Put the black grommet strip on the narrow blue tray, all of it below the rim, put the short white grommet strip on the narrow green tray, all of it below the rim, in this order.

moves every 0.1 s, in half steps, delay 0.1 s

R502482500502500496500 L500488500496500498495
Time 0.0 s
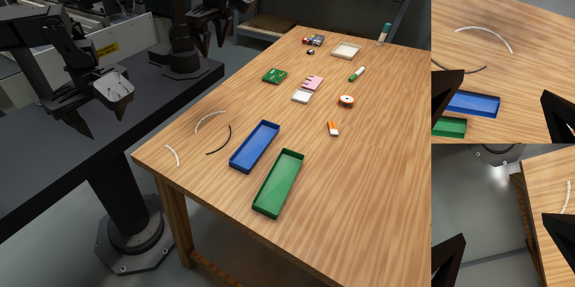C544 R444583344498600499558501582066 L499569408500600501558499581066

L502494494496508498500
L505506484496518500489
L508524468494536500500
L514540453494550502491
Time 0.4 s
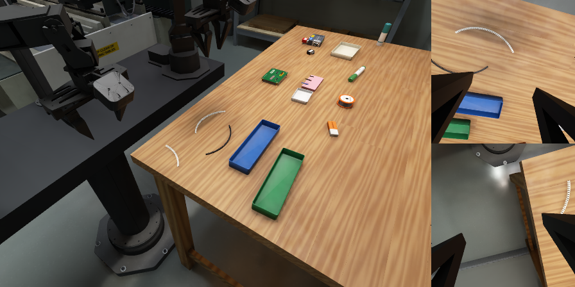C544 R444583344498600499558501582066 L500570407500600501563499578052

L517550443494560502500
L519552439492562502491
L519552437492562502500
L517552435490564503491
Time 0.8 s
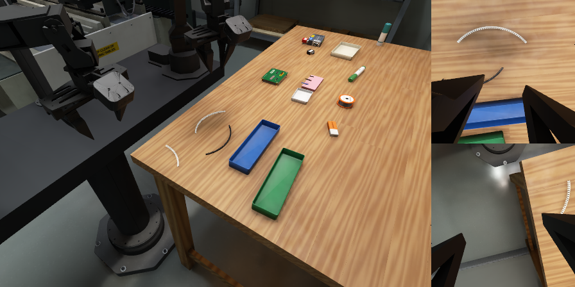C544 R444583344498600499558501582066 L502581399497600501588502547034

L517552435492564502500
L519552435492564502497
L519550435492564502500
L519550435490564503500
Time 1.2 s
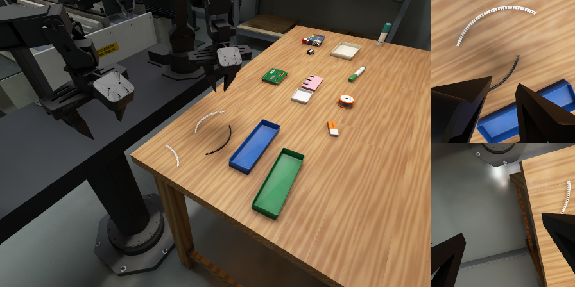C544 R444583344498600499558501582066 L504591391495600501599505516022

L517550435490564503500
L515552437490564503500
L513554443492562502500
L511552449492558502500
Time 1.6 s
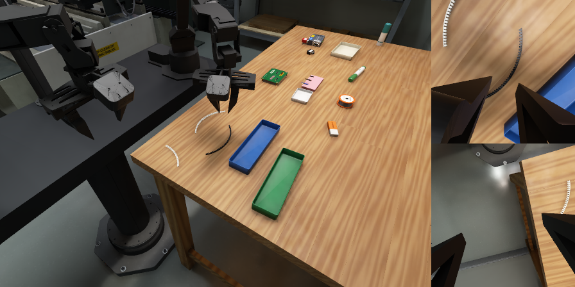C544 R444583344498600499558501582066 L506601382493600501597507477022

L510542459492548500500
L508530470492536500500
L507514478492522500500
hold
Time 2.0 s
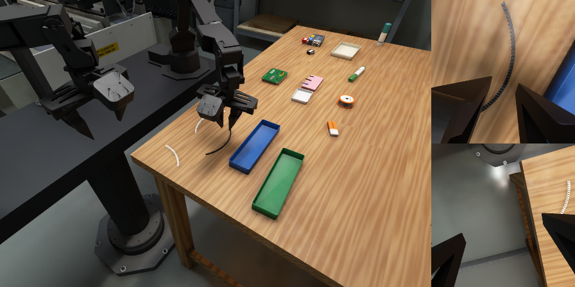C544 R444583344498600499558501582066 L507610377491600502587509452022

L505490486494504498500
hold
hold
L507498488494500496500
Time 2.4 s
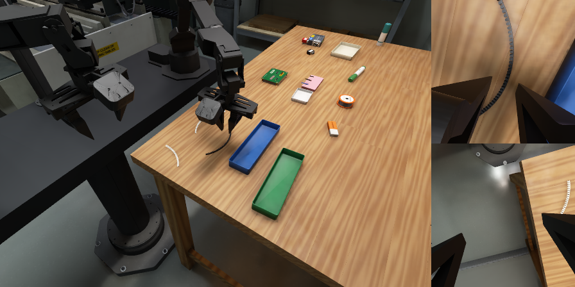C544 R444583344498600499558501582066 L507612376491600502586509449022

L507518486494500494500
L507536484
L505546488496500494500
L502544492
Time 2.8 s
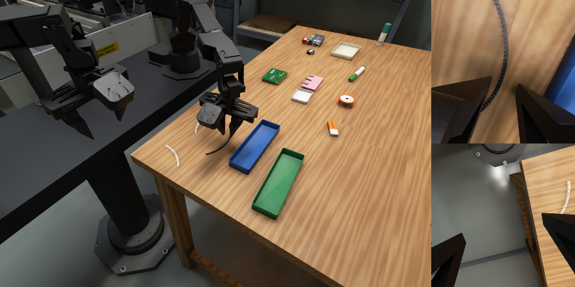C544 R444583344498600499558501582066 L508617375493600500586506449022

L500534494
L498514496
L500488498
L500474498
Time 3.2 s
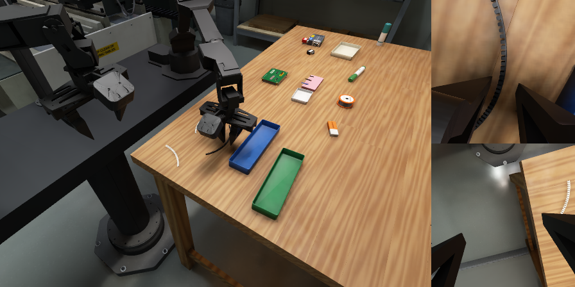C544 R444583344498600499558501582066 L508622375494600500586505449022

L500474498498498498478
hold
hold
L502474492494500498500
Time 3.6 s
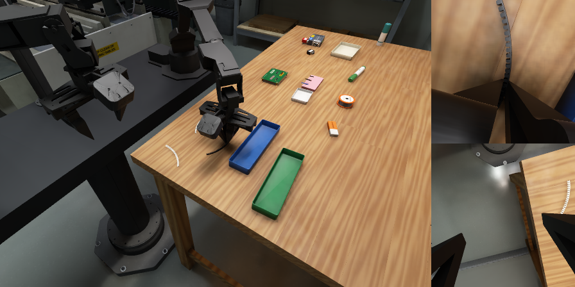C544 R444583344498600500558501582066 L508622375494600501586506450003

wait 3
L502452492
L506428492
L515394487492502496500
L531368480490504495500
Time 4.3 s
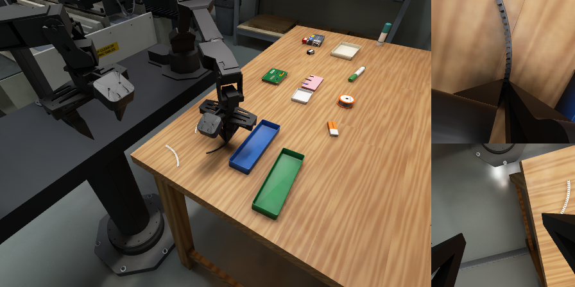C544 R444583344498600500558501582066 L508620376493600503586508450003

L563376475488506493500
L593404473485506491500
L609450474487506491500
L609492478491504490500
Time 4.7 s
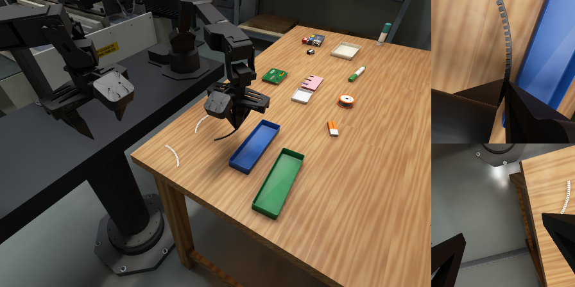C544 R444583344498600500558501582066 L516605372496600499584503446003

L589506481494504492500
L563504483
L535496486
L517488489496502496500
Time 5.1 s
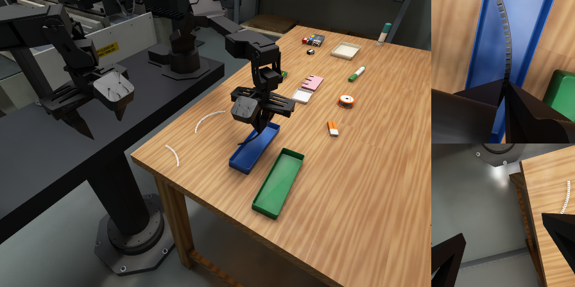C544 R444583344498600500558501582066 L530608370498600497583500445003

hold
hold
L501500490496502494500
L499518486494504492500
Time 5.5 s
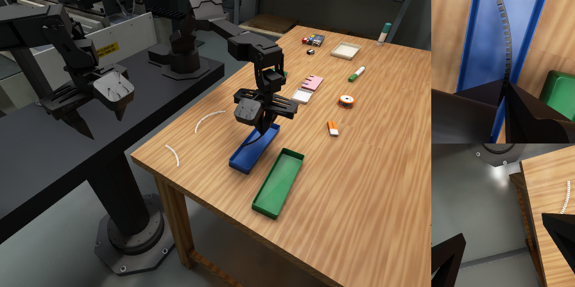C544 R444583344498600500558501582066 L531609370499600497583499444003

L495538486493504490500
L491542488496504492500
L493530490
L497514490496502494510
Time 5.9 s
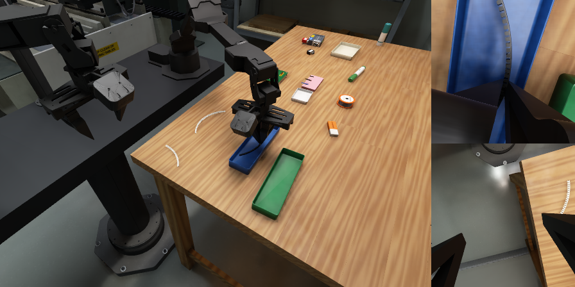C544 R444583344498600500558501582066 L530618368502600496582496443003

L502504494496500496509
hold
hold
hold
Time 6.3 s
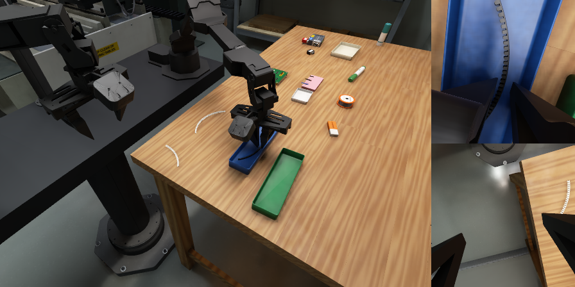C544 R444583344498600500558501582066 L530620368503600496582495442012

hold
R484480495 L500466496
R463478488 L498438494496498498500
R443470479 L494398494492488498500
R431456476 L481368491486474499504
